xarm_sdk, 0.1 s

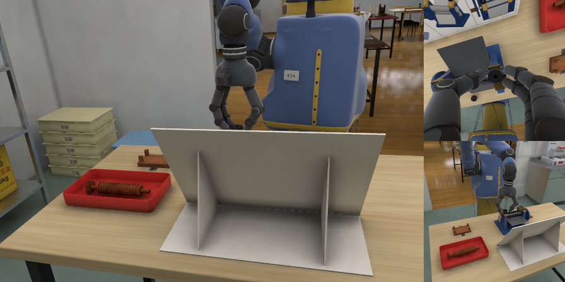R 771 -39 173, 0 0 -100, -11 -99 0, 36, tips 0 -30 176, 15 29 178, -15 29 178. Camera 1589 312 492, -82 -43 -38, -44 89 -7
arm.set_servo_cartesian([770.6, -38.7, 172.5, -180.0, -0.2, -6.5])
arm.set_gripper_position(201)
arm.move_thumb(0.0, -29.9, 176.2)
arm.move_index(15.2, 28.6, 178.0)
arm.move_middle(-15.2, 28.7, 177.8)

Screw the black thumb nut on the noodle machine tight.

arm.set_servo_cartesian([770.0, -39.4, 172.7, -179.9, -0.2, 17.2])
arm.set_gripper_position(202)
arm.move_thumb(0.0, -29.2, 176.1)
arm.move_index(15.2, 29.0, 177.9)
arm.move_middle(-15.2, 29.0, 177.8)
